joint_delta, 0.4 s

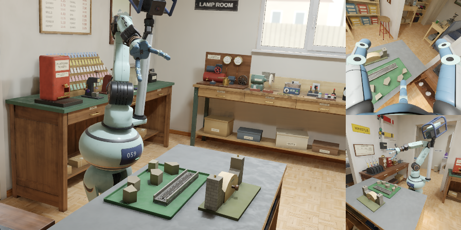R joints 36 -37 136 48 13 57, 343 -194 497, 82 -42 -38, -52 -82 -23, 142, tips 0 -82 147, 71 41 147, -71 41 147. Torso joints 310. Base. Camera 1315 -1264 615, -60 77 -22, 78 62 6

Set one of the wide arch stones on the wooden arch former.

R505500500513503486500 B518526483
